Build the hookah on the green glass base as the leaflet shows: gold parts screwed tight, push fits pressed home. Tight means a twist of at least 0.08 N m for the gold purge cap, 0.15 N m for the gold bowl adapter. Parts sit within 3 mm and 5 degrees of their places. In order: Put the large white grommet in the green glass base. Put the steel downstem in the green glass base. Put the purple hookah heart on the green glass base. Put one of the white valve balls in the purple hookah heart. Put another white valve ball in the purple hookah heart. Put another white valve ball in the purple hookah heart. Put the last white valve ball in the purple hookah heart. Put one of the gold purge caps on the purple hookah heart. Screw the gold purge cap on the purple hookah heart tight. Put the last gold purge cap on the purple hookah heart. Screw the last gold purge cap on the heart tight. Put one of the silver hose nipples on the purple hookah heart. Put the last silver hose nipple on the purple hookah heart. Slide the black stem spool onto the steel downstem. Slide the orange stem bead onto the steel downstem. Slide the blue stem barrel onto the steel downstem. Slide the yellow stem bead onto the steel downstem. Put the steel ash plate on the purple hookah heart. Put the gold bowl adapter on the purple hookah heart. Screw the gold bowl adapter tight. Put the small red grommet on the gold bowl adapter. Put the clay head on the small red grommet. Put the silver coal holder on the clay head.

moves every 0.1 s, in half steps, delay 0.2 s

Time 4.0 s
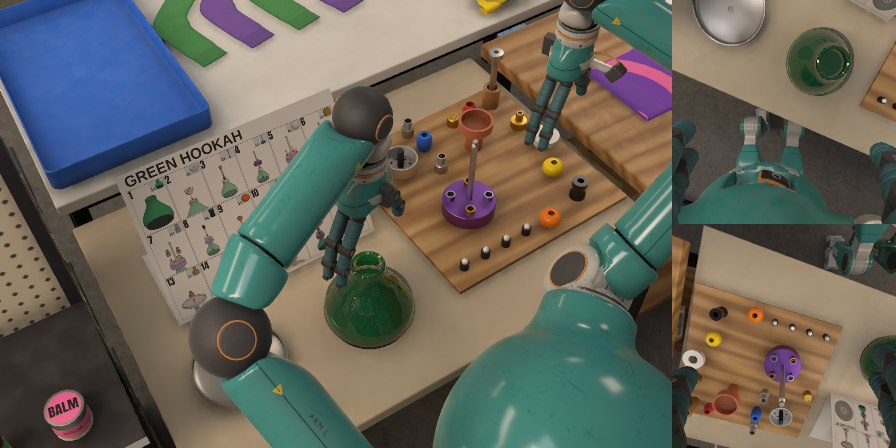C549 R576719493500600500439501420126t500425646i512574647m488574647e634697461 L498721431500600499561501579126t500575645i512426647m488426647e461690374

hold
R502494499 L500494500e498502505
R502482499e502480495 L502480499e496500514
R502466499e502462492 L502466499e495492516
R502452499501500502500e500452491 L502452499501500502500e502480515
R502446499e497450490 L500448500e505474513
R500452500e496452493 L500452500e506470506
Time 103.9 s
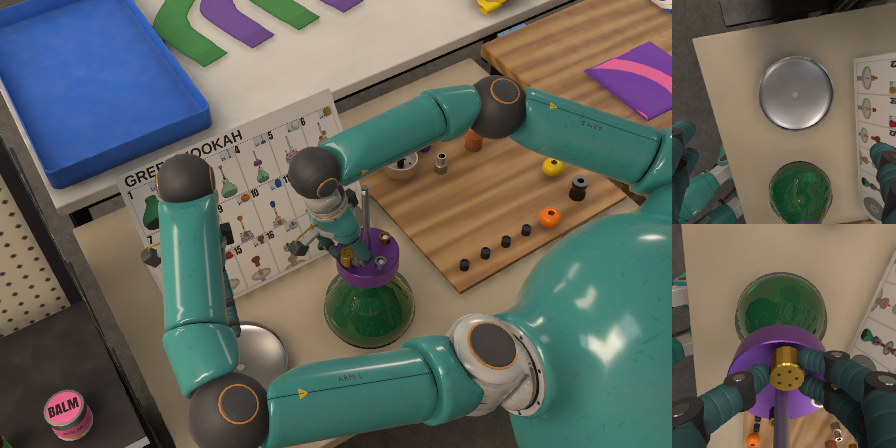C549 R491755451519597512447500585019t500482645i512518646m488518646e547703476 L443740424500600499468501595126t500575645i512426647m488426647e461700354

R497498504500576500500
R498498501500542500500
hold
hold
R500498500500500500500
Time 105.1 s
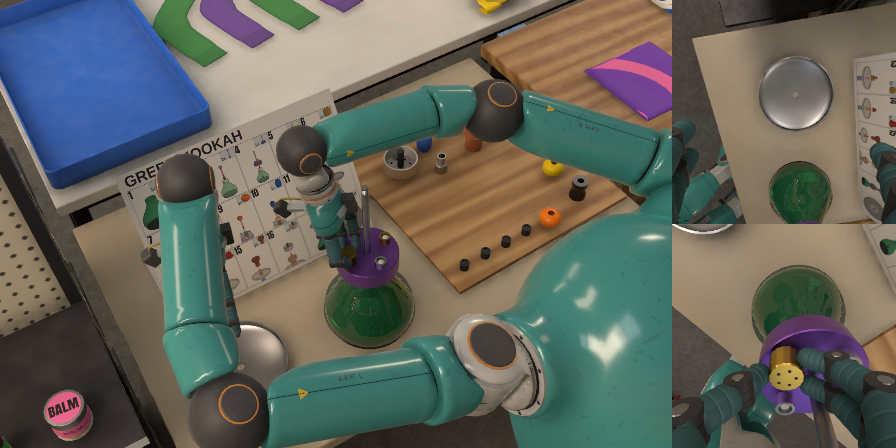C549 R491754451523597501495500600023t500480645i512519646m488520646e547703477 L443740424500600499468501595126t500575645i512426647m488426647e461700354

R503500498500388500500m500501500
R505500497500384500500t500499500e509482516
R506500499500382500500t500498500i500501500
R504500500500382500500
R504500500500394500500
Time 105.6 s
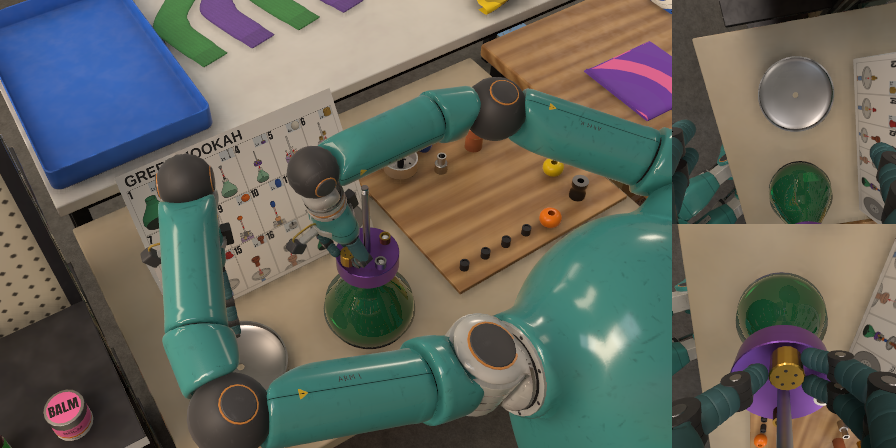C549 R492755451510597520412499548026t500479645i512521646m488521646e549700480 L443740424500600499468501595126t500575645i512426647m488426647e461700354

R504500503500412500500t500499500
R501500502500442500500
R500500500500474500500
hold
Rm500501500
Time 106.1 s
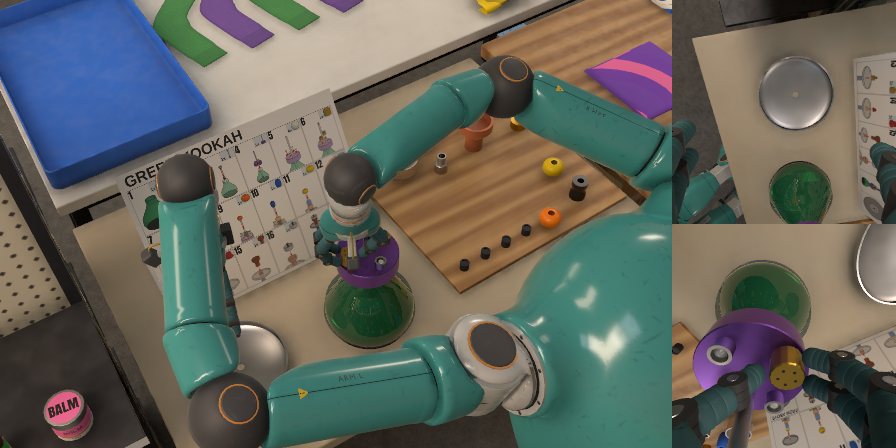C549 R492754451495597522401498483028t500477645i512522646m488521646e552699487 L443740424500600499468501595126t500575645i512426647m488426647e461700354

hold
R501500502t500505500i500496500m500495500
Rm500495500
R501500502i500496500m500495500
Rt500505500i500496500m500500499
R501502502500516500500t500502499i500499499m500498499
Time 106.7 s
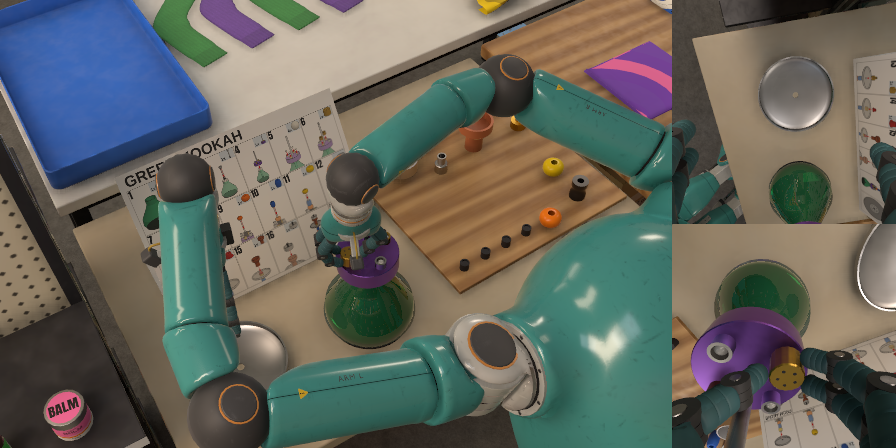C549 R492754451495597522402498483022t500481645i512519646m488519647e552699487 L443740424500600499468501595126t500575645i512426647m488426647e461700354

R498502501500546500500t500505498i500496499m500495499
R496500500499578498500t500506497i500494498m500493498
R496500500499600498500t500505498i500495498
R496500500500612500500i500496499m500495499
R496500500503616501500t500506498i500496499
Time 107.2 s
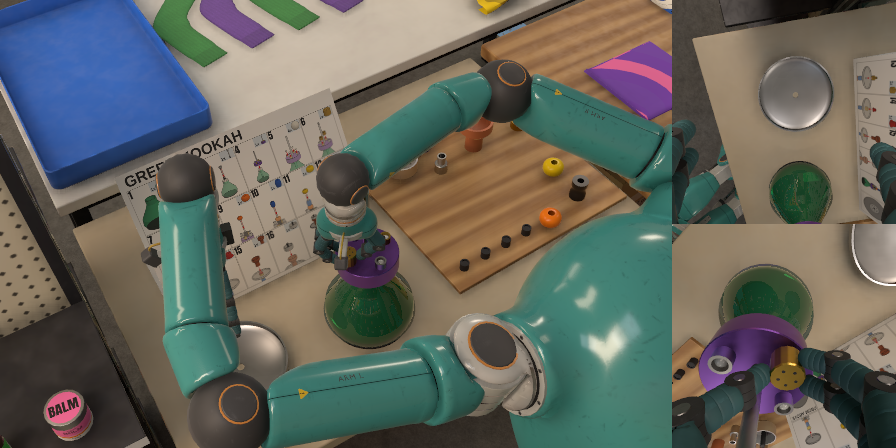C549 R492755451505598521403500525019t500482645i512518646m488518646e549700481 L443740424500600499468501595126t500575645i512426647m488426647e461700354

R497500502500616500500t500507498i500495499m500495499
R497500502500616500500t500508497m500494498
R497500504500606500500
R497500504500588500500
R497500504500558500500
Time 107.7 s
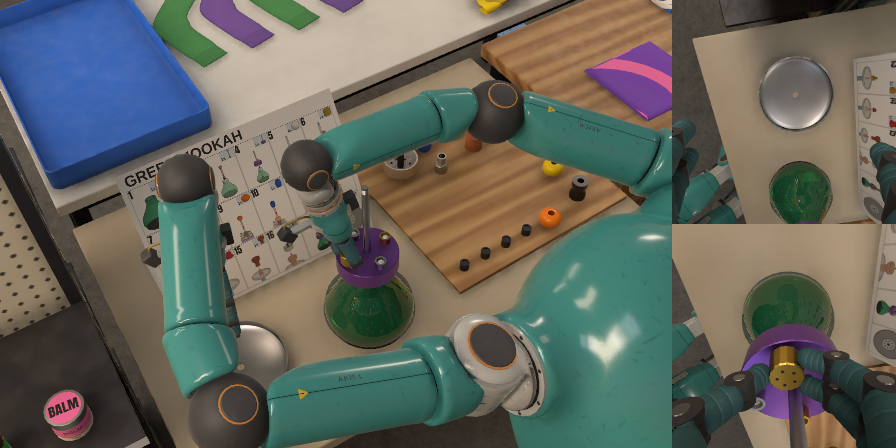C549 R491755451522597505476500597019t500482645i512518646m488518647e547704477 L443740424500600499468501595126t500575645i512426647m488426647e461700354

R499500503500526500500
R500500500
R500500500
hold
Rt500504499i500498499m500497499
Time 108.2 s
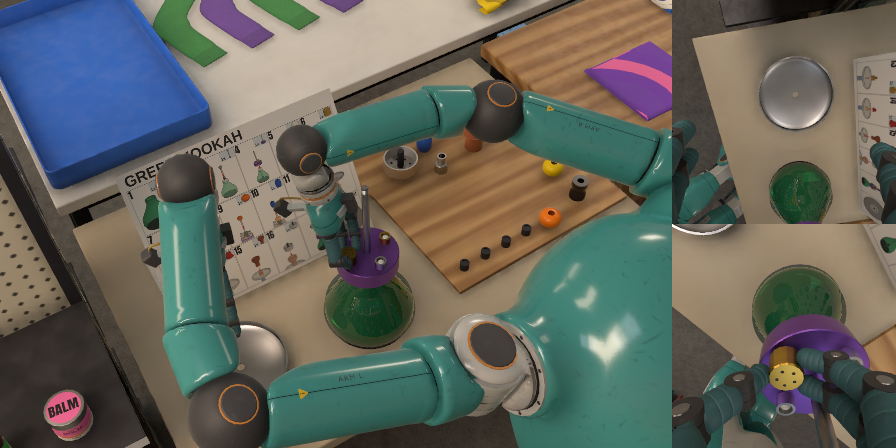C549 R491755452523597497511500599019t500482645i512518646m488517646e548704479 L443740424500600499468501595126t500575645i512426647m488426647e461700354

R500498500t500501500i500499500m500500501
R500498500500484500500t500498500i500502500m500502500
R501500497500454500500t500497500i500503500m500503500
R503502496501422502500i500503500e497488486
R504502495501400502500
R503500498500388500500m500501500
R503500498502384499500t500499500m500501500
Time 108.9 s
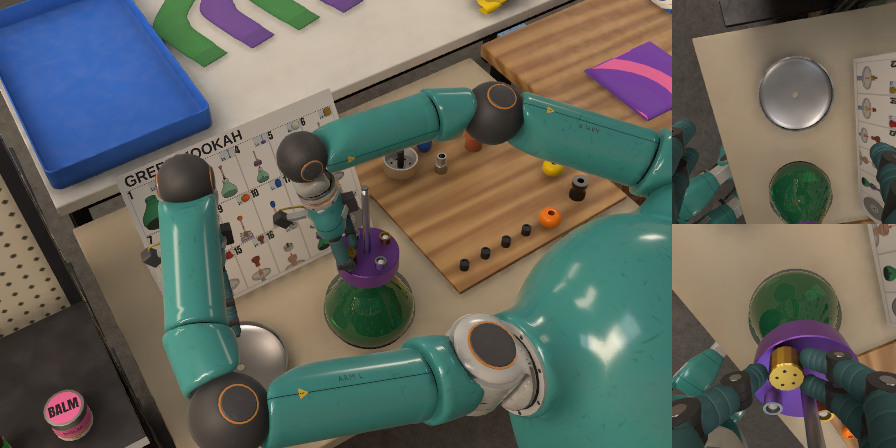C549 R491755451520597509460500592026t500478645i512521646m488521647e548702477 L443740424500600499468501595126t500575645i512426647m488426647e461700354

R504500500502384499500
R506498499500384500500t500499500i500501500
R504500500499394498500
R504500503499412498500
R503500501500442500500
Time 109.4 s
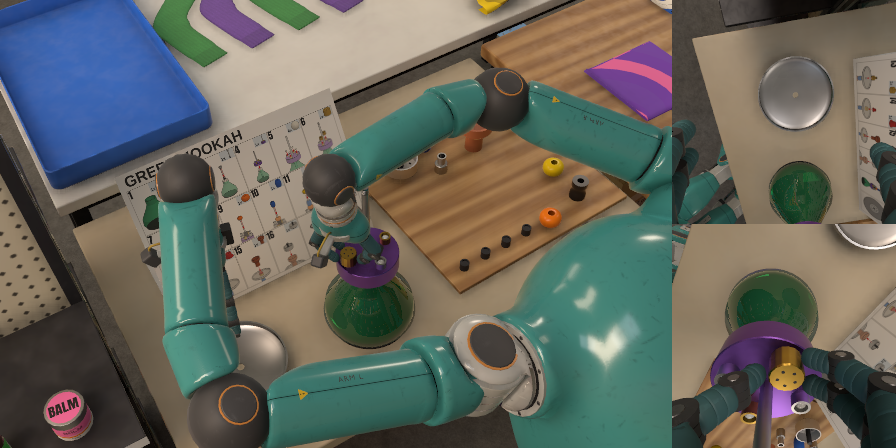C549 R492755451501597523400499509027t500477645i512522646m488522647e551700484 L443740424500600499468501595126t500575645i512426647m488426647e461700354

R500500500500474500500
hold
R500500500
hold
Rt500505500i500495500m500494500
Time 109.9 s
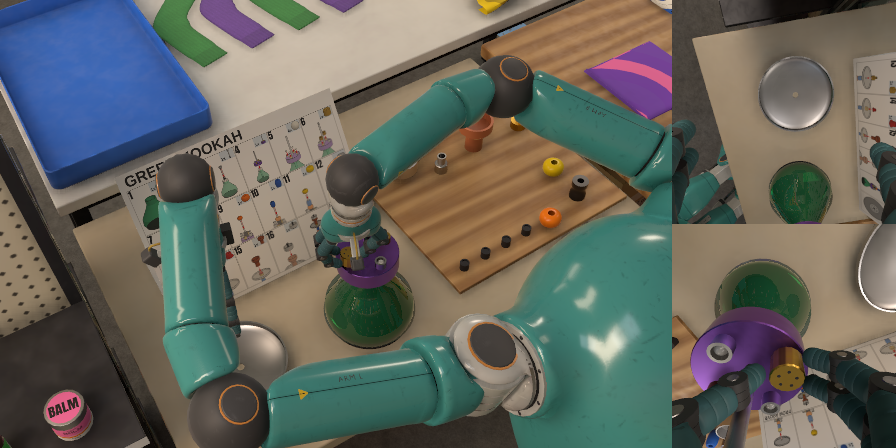C549 R492755451495597522402499482028t500477645i512522646m488522647e552700487 L443740424500600499468501595126t500575645i512426647m488426647e461700354

hold
Rt500505500i500495500
Ri500495500m500500499
R500500500498518501500t500503499i500498499m500496498
R498500501498548501500t500506498i500496499m500493498
R497500499500576500500i500496498m500492498
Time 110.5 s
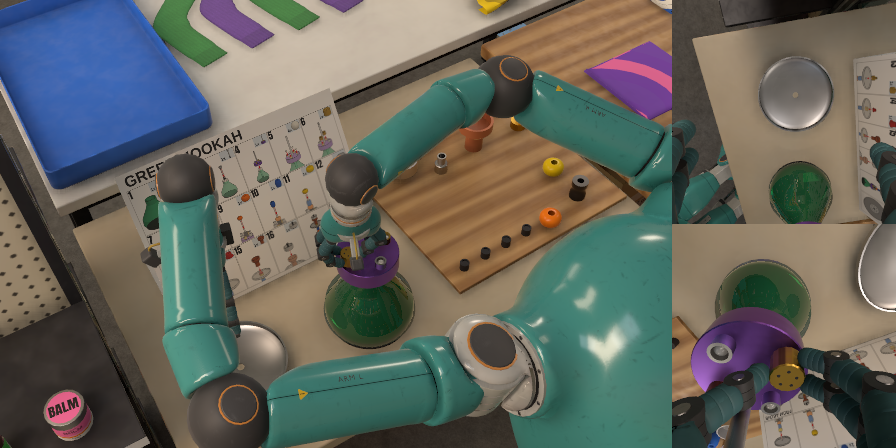C549 R492755451496598522401499487021t500481646i512518647m488520647e552700487 L443740424500600499468501595126t500575645i512426647m488426647e461700354

R496500500502600499500m500493498
R496500500500612500500
R496500500501616502500t500506497
R497500502501618502500t500507497i500496499m500493498
R497500504500618500500t500508497i500495499
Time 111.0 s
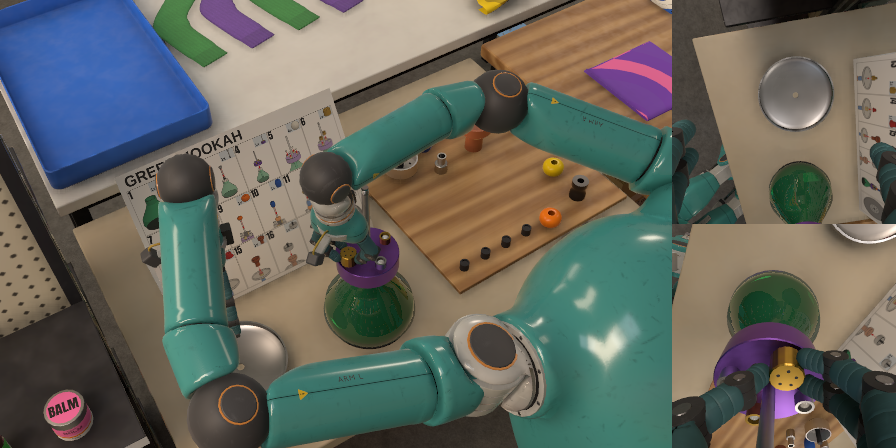C549 R491755451515598516429499571019t500482646i512517646m488518647e548702478 L443740424500600499468501595126t500575645i512426647m488426647e461700354

R497500504500606500500i500494498m500492498
R497500504500588500500t500508497e502498508
R499500503500558500500
R500498500500526500500i500495498
hold
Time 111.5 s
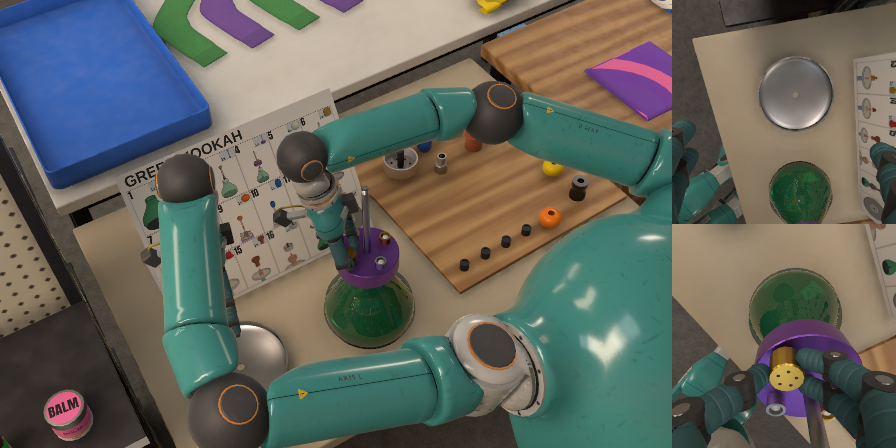C549 R491755452523597499505500600019t500482645i512517646m488518647e548703478 L443740424500600499468501595126t500575645i512426647m488426647e461700354

hold
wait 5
R500496500t500504499i500497499m500496499
R502496499500496500500t500499500i500499500m500499500
R501498497500468500500t500499500i500502500m500501500
R501500497500438500500t500497500i500503500m500503500
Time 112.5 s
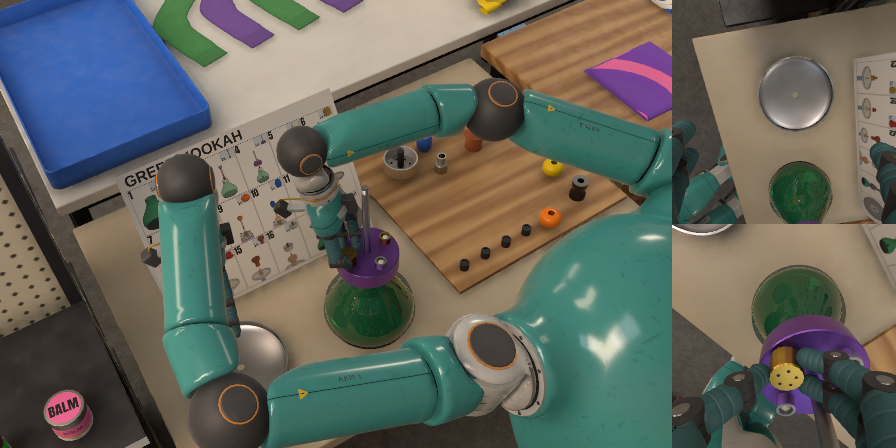C549 R491755452523597498511500599020t500481645i512517646m488518647e548703478 L443740424500600499468501595126t500575645i512426647m488426647e461700354

R503500496501410502500i500503500m500504500
R504500495501392502500
R503500498500384500500
R503502498502386499500t500499500
R504500500502384499500m500500499
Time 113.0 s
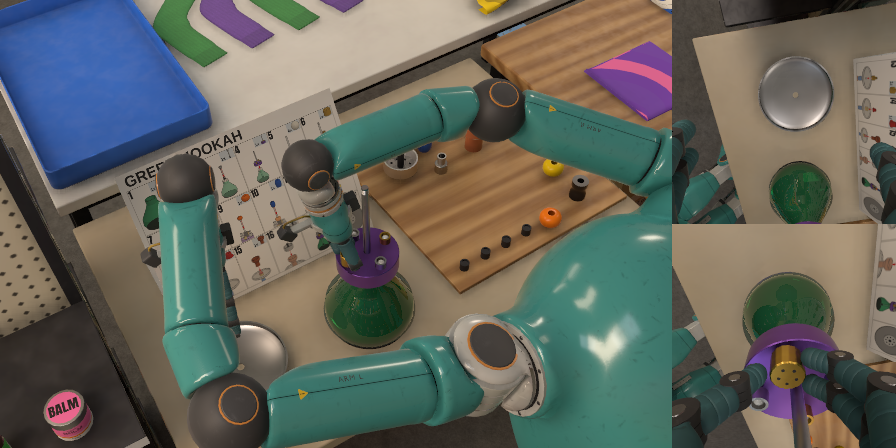C549 R491755451517598514441499581027t500478646i512521647m488522647e548701478 L443740424500600499468501595126t500575645i512426647m488426647e461700354

R504500500500386500500
R504500503499404498500
R503500501499426498500i500501500
R502500499500458500500
R502500499500486500500
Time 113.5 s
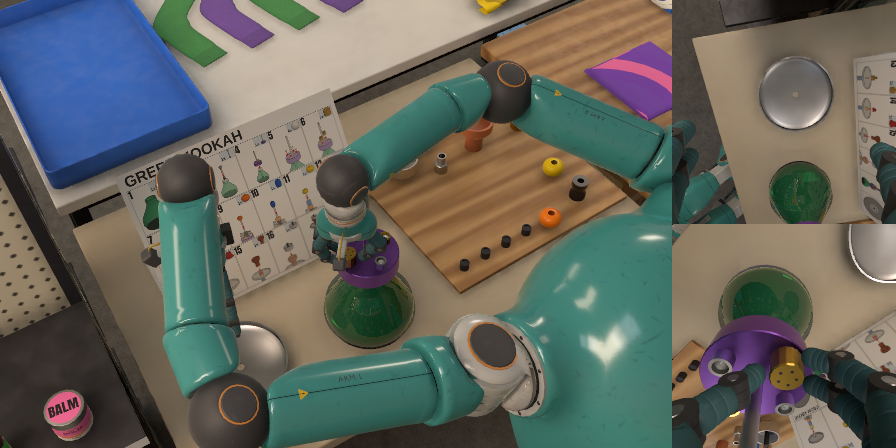C549 R492754451496598522401498489028t500477646i512521647m488522646e552700487 L443740424500600499468501595126t500575645i512426647m488426647e461700354

hold
hold
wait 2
R498502501
hold
hold
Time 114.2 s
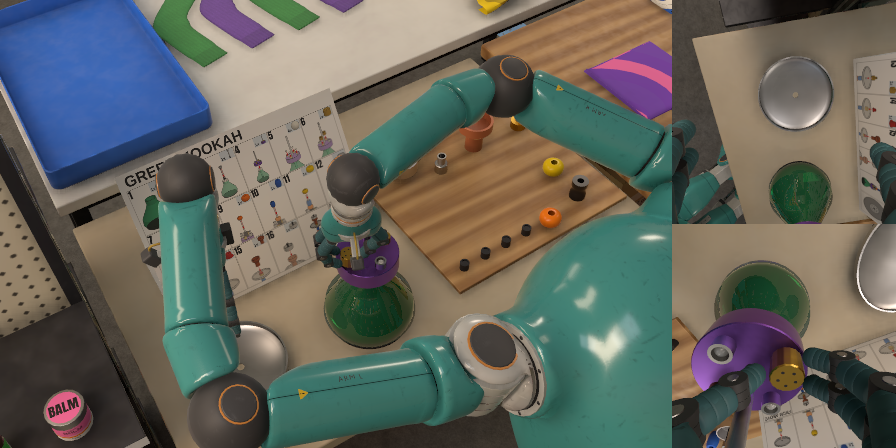C549 R492754451494598521402498482028t500477646i512522647m488522646e552700487 L443740424500600499468501595126t500575645i512426647m488426647e461700354

hold
R501500502t500505500i500495500m500495500
hold
R501500502500498500500t500505500i500495500m500495500
R501500502500504500500t500501500i500495500m500500499
R500502500500530500500t500503499i500498499m500498499
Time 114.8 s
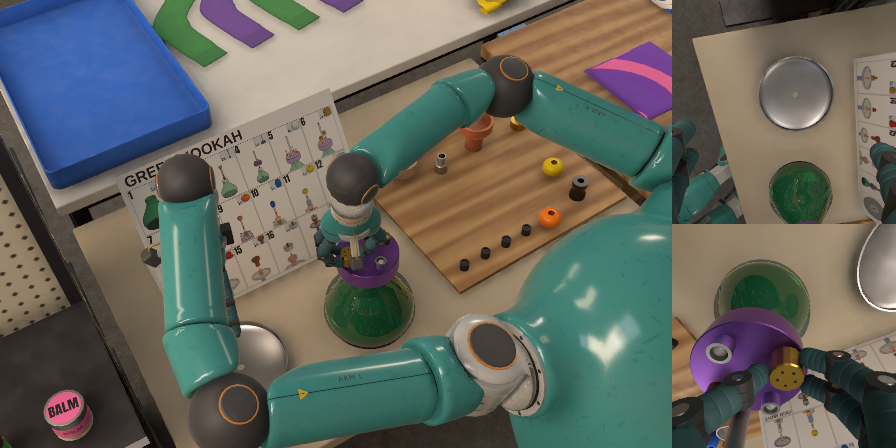C549 R492755451494598521402498482021t500481646i512519647m488519647e552700488 L443740424500600499468501595126t500575645i512426647m488426647e461700354

R497502499502562499500t500506497i500495498m500495498
R497500499500590500500t500508497i500494498m500493499
R496500500500608500500t500506498i500496499m500495499
R496500500500616500500
R497500502500618500500t500507497i500495498m500495498
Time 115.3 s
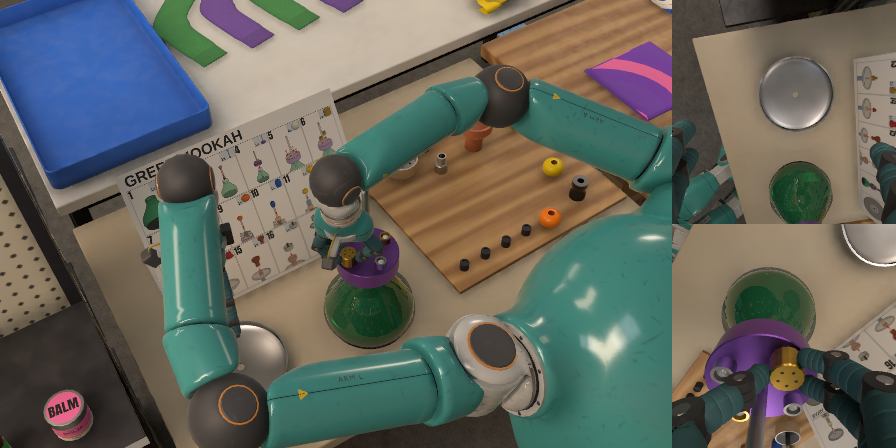C549 R492755451509598520410499544019t500482645i512518647m488518646e549701481 L443740424500600499468501595126t500575645i512426647m488426647e461700354

R497500504500616500500t500508497i500494498m500494498
R497500504500612500500e497502495
R497500504500596500500
R499500503500574500500
R499500503500542500500
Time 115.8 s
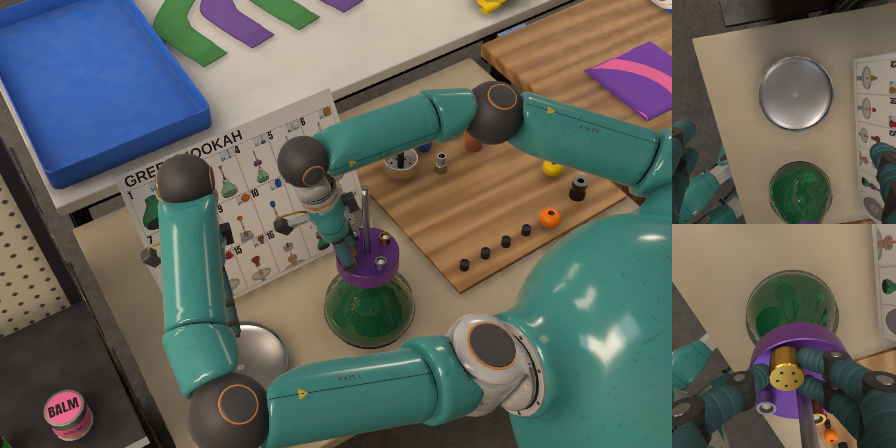C549 R491755451523597500499500600019t500482645i512517646m488518646e547703477 L443740424500600499468501595126t500575645i512426647m488426647e461700354

hold
hold
hold
R500498500t500504499i500497499m500497499
R500498500500494500500t500501500i500499500m500499500
R502500499500468500500t500499500i500502500m500502500
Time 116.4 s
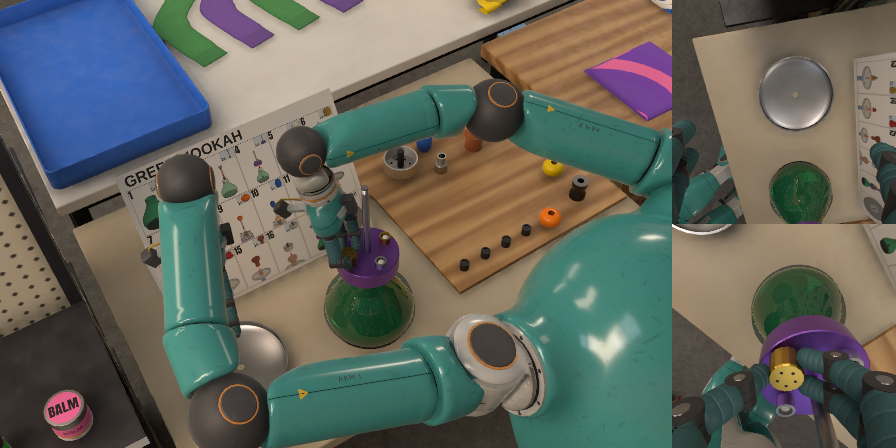C549 R491755452523597498511500599019t500482645i512517646m488518646e548703478 L443740424500600499468501595126t500575645i512426647m488426647e461700354

R503500496500438500500t500498500i500503500m500503500
R503500496501410502500t500498500i500503500m500503500
R503500496501392502500
R503500498502386499500t500498500
R505502497502384499500i500501500
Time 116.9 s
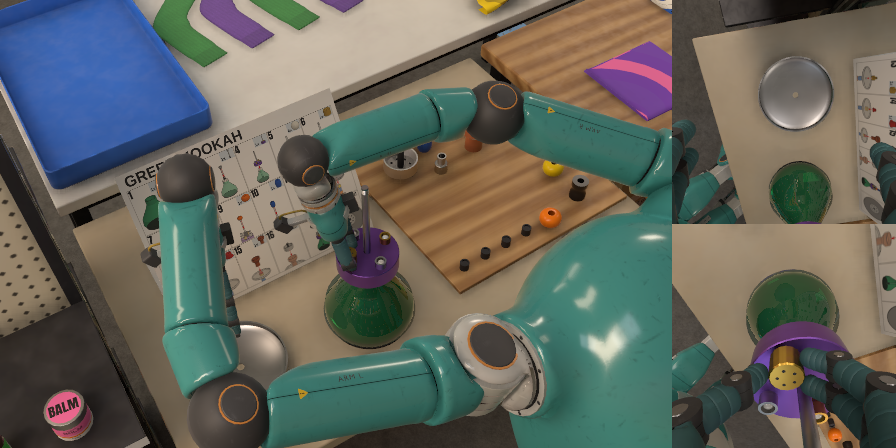C549 R491755451519597512449499586025t500479646i512521646m488521646e548702477 L443740424500600499468501595126t500575645i512426647m488426647e461700354

R506500499500384500500m500501500
R504500500499388498500
R503500501499402498500
R503500501500424500500
R501500502500458500500
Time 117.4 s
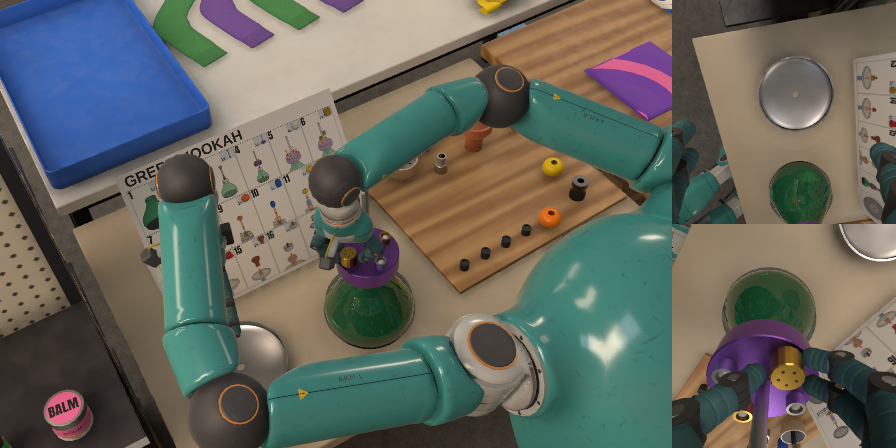C549 R492755451499597522400499500027t500477646i512521647m488522646e551700485 L443740424500600499468501595126t500575645i512426647m488426647e461700354

hold
R500500500
hold
Rt500505500i500496500m500496500
Rt500506500i500495500m500495500
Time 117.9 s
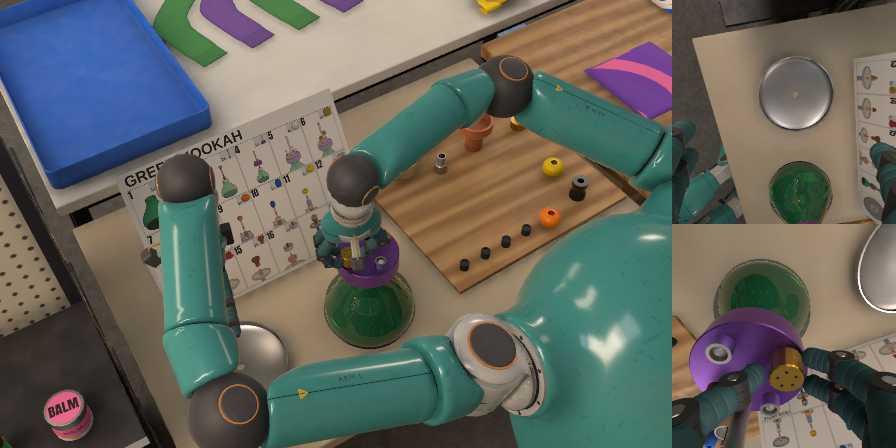C549 R492755451494597522402498482027t500478646i512521647m488522646e552700488 L443740424500600499468501595126t500575645i512426647m488426647e461700354

Ri500495500
R500500500500502500500t500501500i500495500m500501500
R501500502500506500500t500503498i500498499m500498499
R498500501500532500500t500507497i500497498m500495498
R497500499500564500500t500508497i500496498m500493498
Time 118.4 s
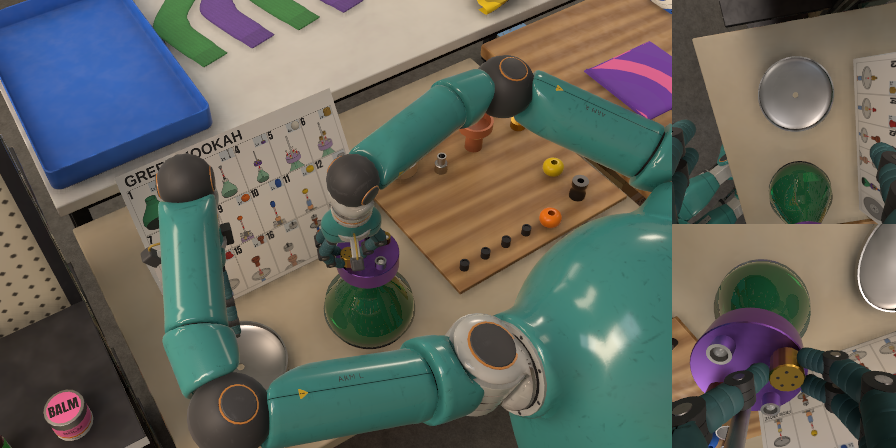C549 R492755451495597522401498486021t500482646i512518647m488520647e552700487 L443740424500600499468501595126t500575645i512426647m488426647e461700354

R497500499500592500500t500507498
R496500500500608500500t500506498m500495499
R494500501500614500500
R495500503500616500500t500507498i500495499m500494499
R497500504500616500500t500508497m500493498
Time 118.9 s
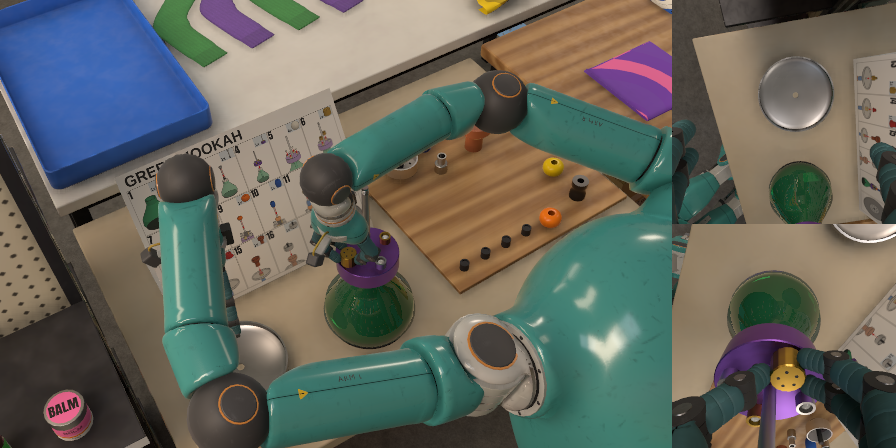C549 R491755451514597518422500563019t500482645i512518646m488519647e548702478 L443740424500600499468501595126t500575645i512426647m488426647e461700354

R497500504501614502500t500509497i500494498e496504497
R497500504501596502500
R499498503500574500500
R501500502500542500500t500507497i500495498m500494498
R501500502500514500500t500508497
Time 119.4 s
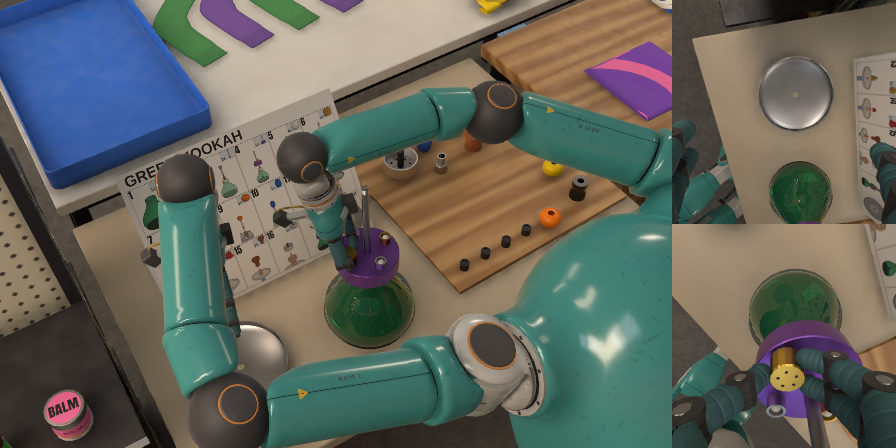C549 R491755451523597499505500600019t500482645i512517646m488519647e547704478 L443740424500600499468501595126t500575645i512426647m488426647e461700354

Rt500509497m500493498
hold
Rt500507498i500496499m500495499
R502498499t500502500i500499500m500498500
R502498499500494500500t500499500i500501500m500501500
R502498499500468500500t500498500i500502500m500502500
R503500496500436500500t500497500i500503500m500503500
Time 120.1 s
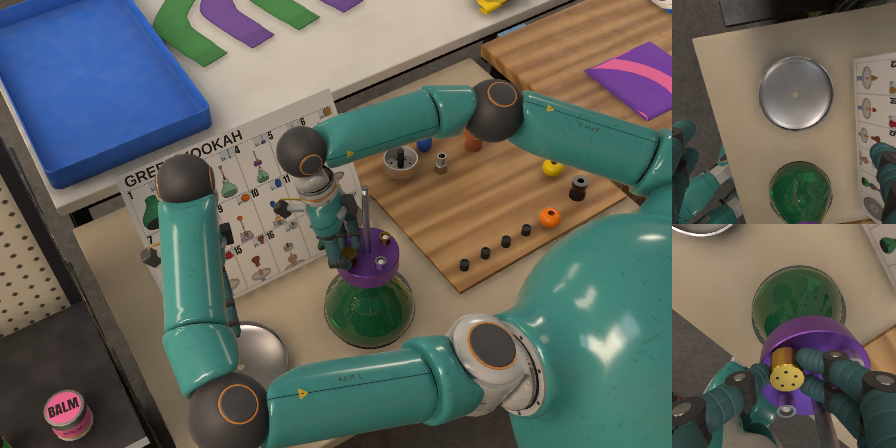C549 R491755451523597498510500599021t500481646i512518646m488519647e548704478 L443740424500600499468501595126t500575645i512426647m488426647e461700354

R503502496500410500500
R503500496500392500500
R504500495500384500500t500499500
R505500497500382500500
R504500500500384500500t500499499i500501500e515482531
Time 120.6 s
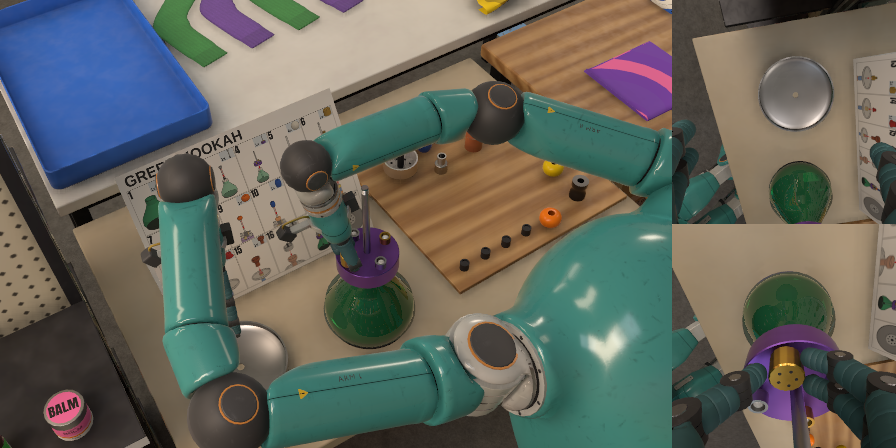C549 R491755451518597513441500581026t500478646i512521646m488522647e548702478 L443740424500600499468501595126t500575645i512426647m488426647e461700354

R504500503500388500500
R504500503500404500500
R503500501500426500500
R502500499500458500500
hold
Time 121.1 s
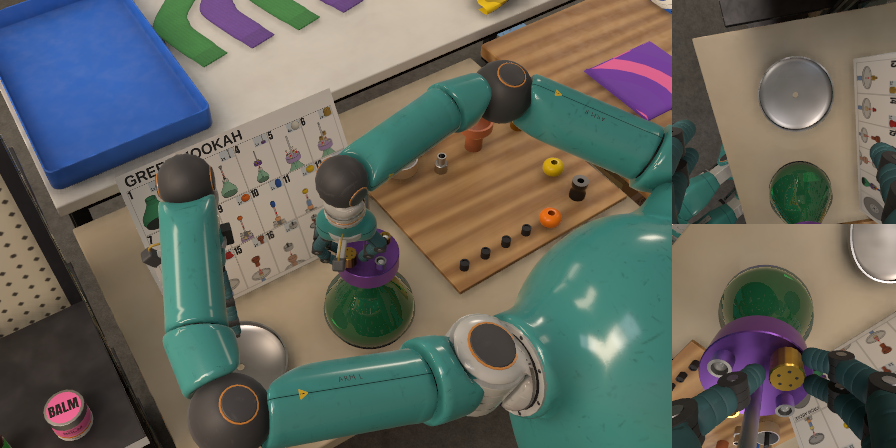C549 R492755451497597522400498494028t500477645i512522646m488522647e552699487 L443740424500600499468501595126t500575645i512426647m488426647e461700354

hold
hold
R501500502499500498500t500504500i500495500m500494499
hold
Rt500504500i500495500m500494500
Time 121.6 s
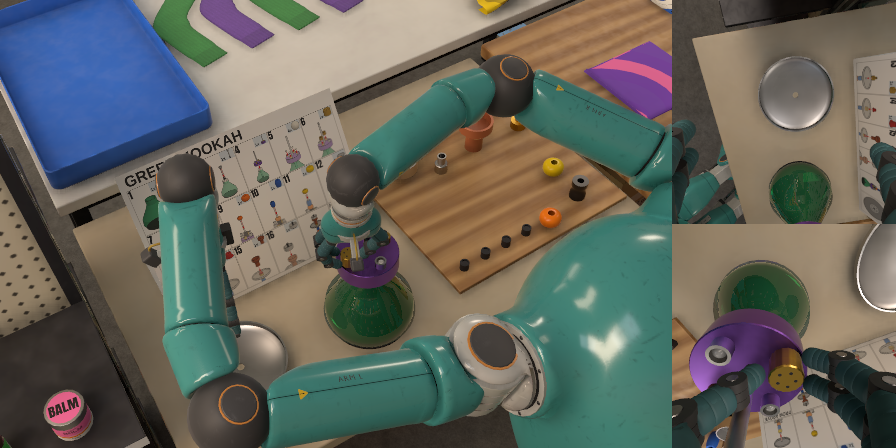C549 R492755451495598521402499482024t500479645i512520647m488520647e552700487 L443740424500600499468501595126t500575645i512426647m488426647e461700354

R501500502500506500500t500504500i500495500m500501500
R499500503500532500500t500501500i500499500m500499500
R498500501502562499500t500503499i500497499m500496499
R496500500502590499500t500506497i500494497m500492497
R496500500500608500500t500507497i500493497m500492497
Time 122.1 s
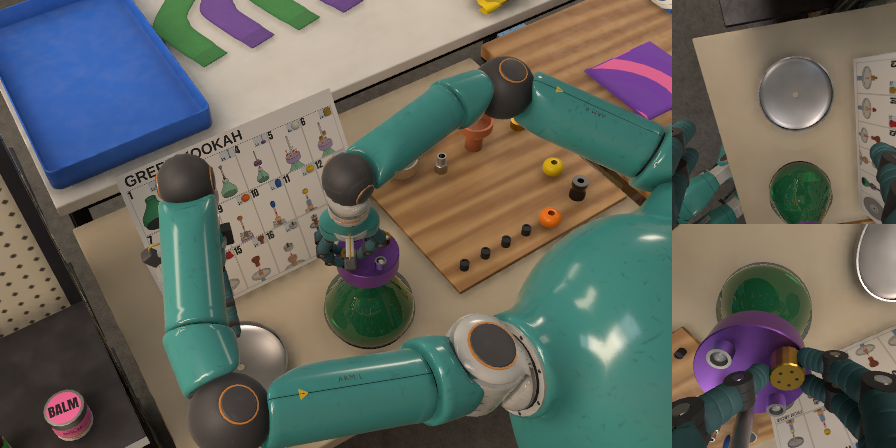C549 R492755451500598522400499506021t500481645i512518647m488519647e551700484 L443740424500600499468501595126t500575645i512426647m488426647e461700354

R497500502500614500500t500506498i500495498m500494498
R497500502500614500500t500507498i500495498
R497500502501616502500m500494498
R497500504501614502500
R497500504500596500500
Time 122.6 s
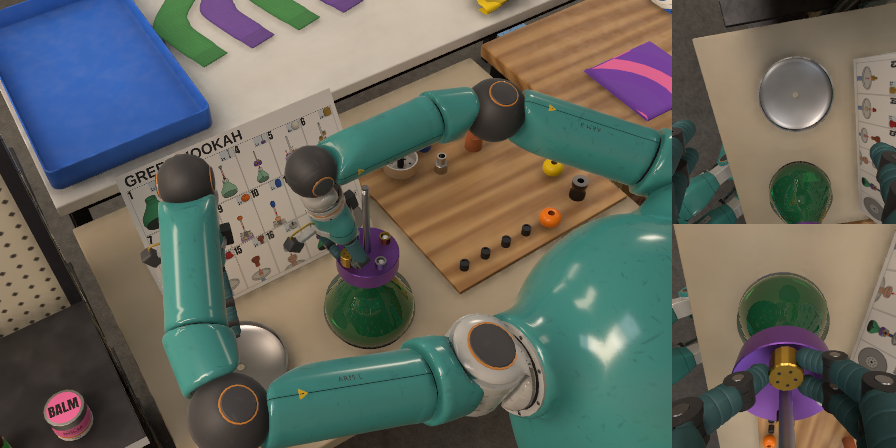C549 R491755451520597510456500590019t500482645i512517646m488518646e547703477 L443740424500600499468501595126t500575645i512426647m488426647e461700354

R499500503500574500500
R501500502500542500500t500506498i500496499m500495499
R500500500500514500500t500504498i500497499m500496499
Rt500505498
hold
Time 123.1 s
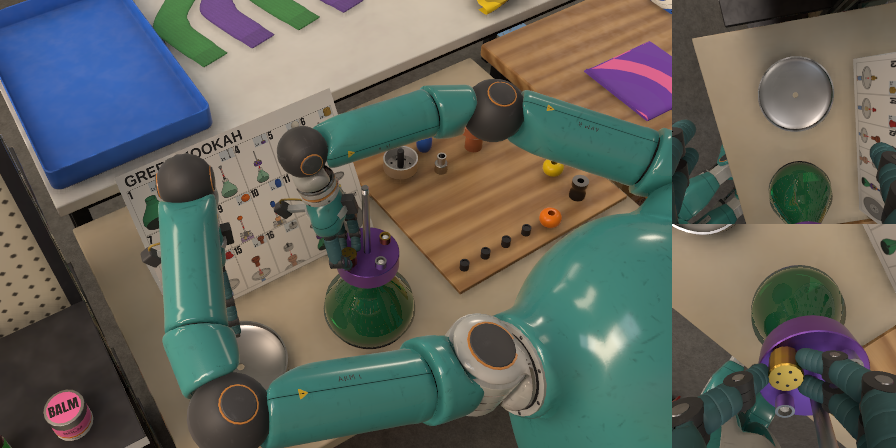C549 R491755452523597497511500599019t500481645i512517646m488518647e548704479 L443740424500600499468501595126t500575645i512426647m488426647e461700354

Rt500504499i500497499m500497499
R500498500t500501500i500499500m500499500
R500498500500496500500t500499500i500501500m500501500
R502498499500470500500t500498500i500502500m500502500
R501500497500438500500t500498500i500503500m500503500
R503502496500410500500
R504500495500392500500t500499500
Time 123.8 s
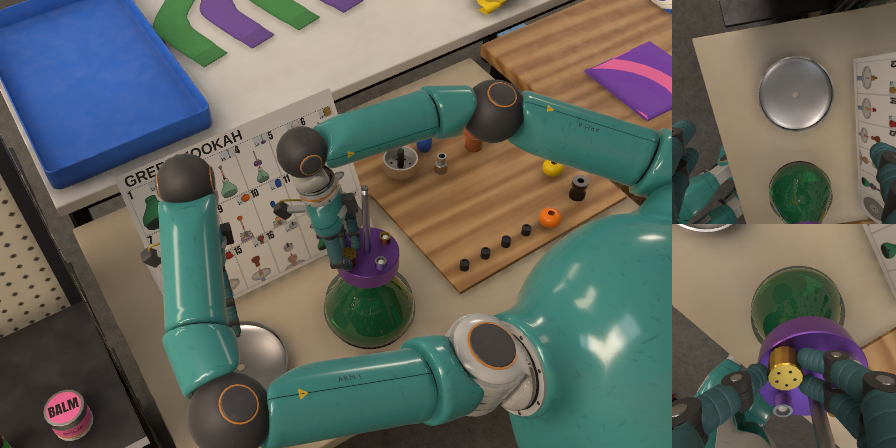C549 R491755452523597503488500599024t500479645i512519646m488520647e547704477 L443740424500600499468501595126t500575645i512426647m488426647e461700354

R503500498500384500500i500501500m500501500e508482510
R503500498500384500500t500499500i500501500m500501500
R504500500500384500500i500501500
R504500500500388500500t500499500i500501500
R504500500500404500500
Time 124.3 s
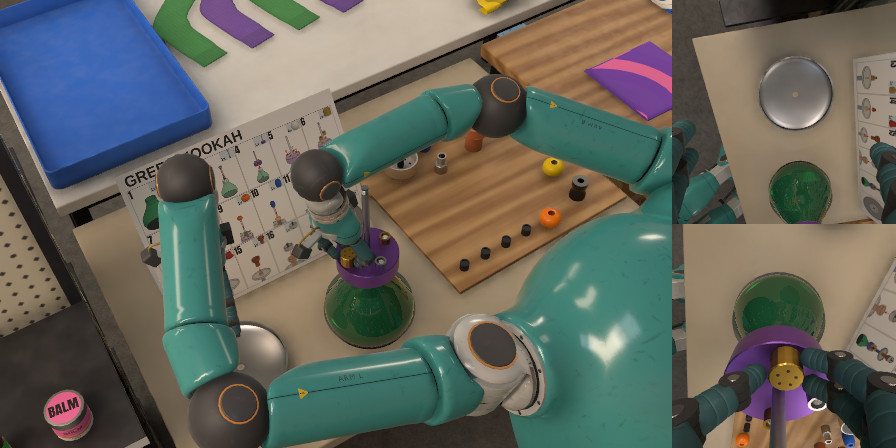C549 R492755451508598521407499538027t500478645i512521646m488522647e549700481 L443740424500600499468501595126t500575645i512426647m488426647e461700354

R503500501500426500500
R501500502499456498500
R500500500
hold
hold
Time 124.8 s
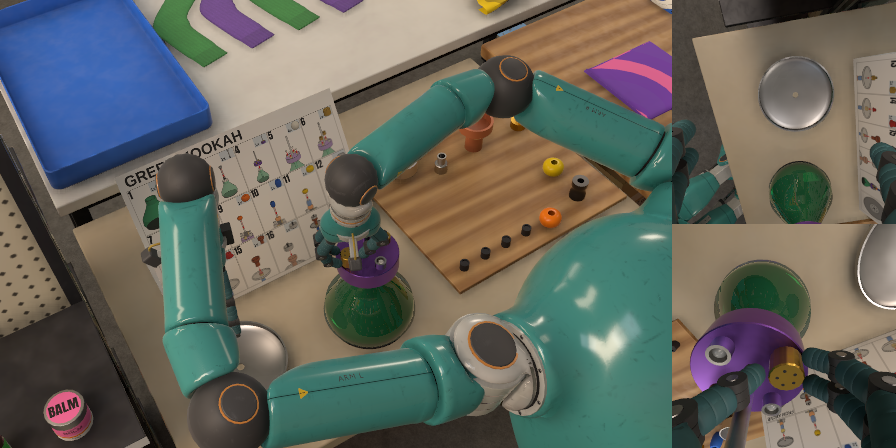C549 R492755451495598521402499482028t500477645i512522646m488522647e552700487 L443740424500600499468501595126t500575645i512426647m488426647e461700354

Rt500504500i500496500m500495500
R501500502501500502500i500495500m500494500
Rt500504500
R500500500501506502500t500504500i500495500m500499499
R500500500500532500500t500502499i500498499m500497498
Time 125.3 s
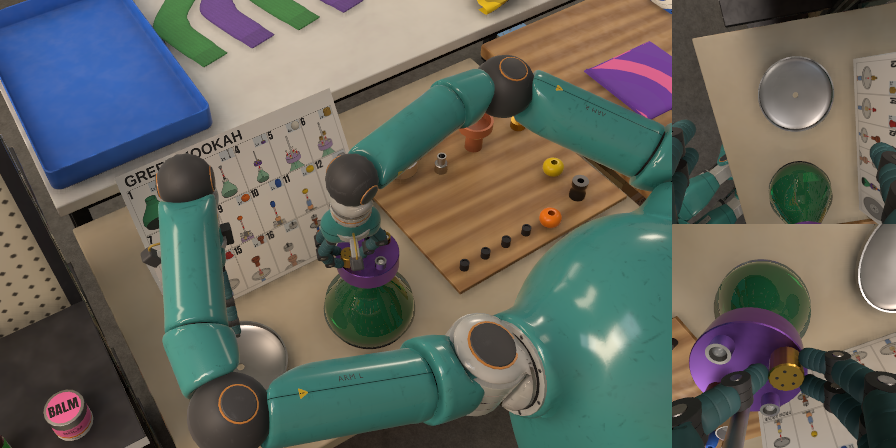C549 R492755451494597522402498482021t500480645i512518647m488519647e552700488 L443740424500600499468501595126t500575645i512426647m488426647e461700354

R499500498500564500500t500505498i500496498m500494498
R497502499500590500500t500505498
R496500500500608500500
R496500500500614500500i500496499
R497500502500616500500t500506498i500495499m500494498
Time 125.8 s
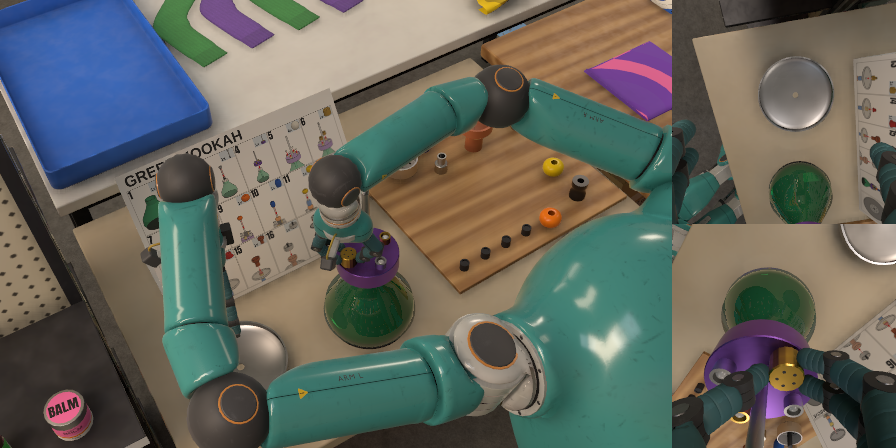C549 R491755451511597519416499554020t500481645i512518646m488518647e549701480 L443740424500600499468501595126t500575645i512426647m488426647e461700354

R497500502500616500500t500507498m500493498
R497500502500612500500i500494498
R497500504502598499500t500507497
R499500503502576499500
R500500500501542502500
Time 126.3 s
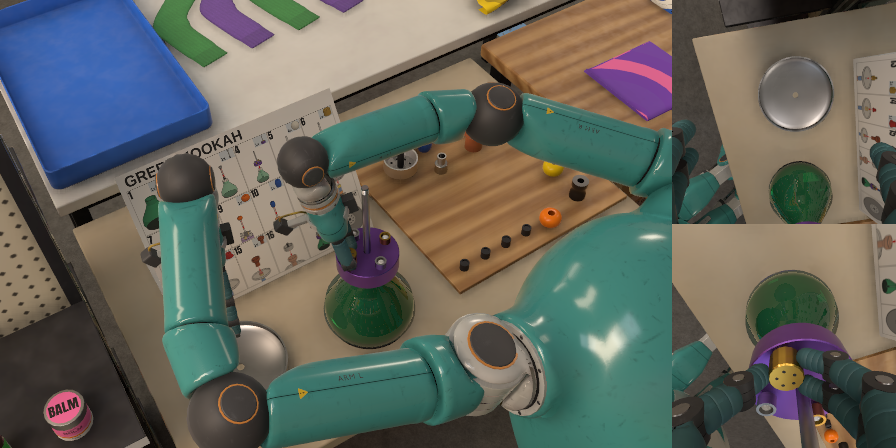C549 R491755452524597501499499600019t500481645i512517646m488517647e547704477 L443740424500600499468501595126t500575645i512426647m488426647e461700354

R500500500501514502500
hold
hold
R500498500t500505499i500496499m500495499
R500498500500494500500t500502500i500499500m500498500
R501498497500468500500t500499500i500501500m500501500
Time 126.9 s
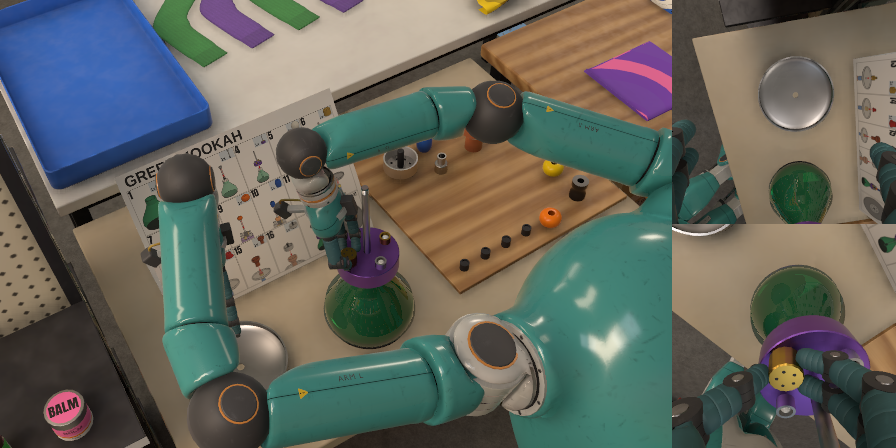C549 R491755452523597498512499599019t500481645i512517646m488517647e547704478 L443740424500600499468501595126t500575645i512426647m488426647e461700354

R501500497500436500500t500498500i500502500m500502500
R503500496500410500500i500502500m500503500
R503500496500392500500t500498500e503484498
R503500498500386500500t500500499
R505500497500384500500i500501500m500501500
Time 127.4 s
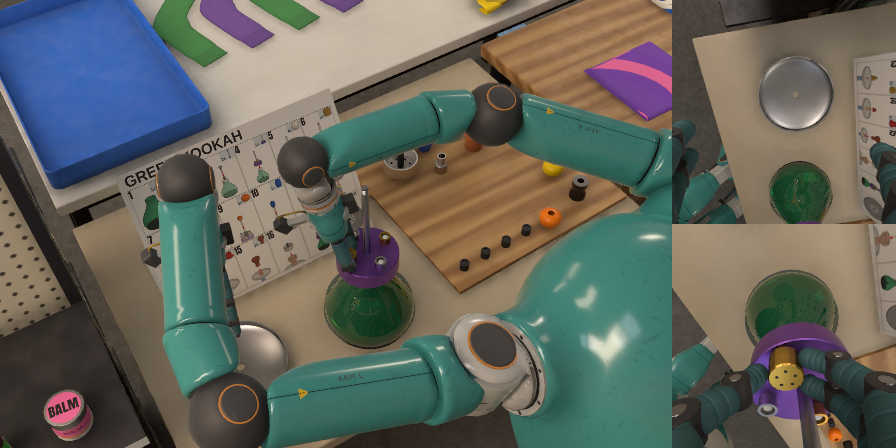C549 R491755451520597510460499592024t500479645i512520647m488520647e547702476 L443740424500600499468501595126t500575645i512426647m488426647e461700354

R506500499499384498500t500499500
R504500500499386498500i500502500
R503500501500402500500
R503500501500426500500
R503500501500458500500
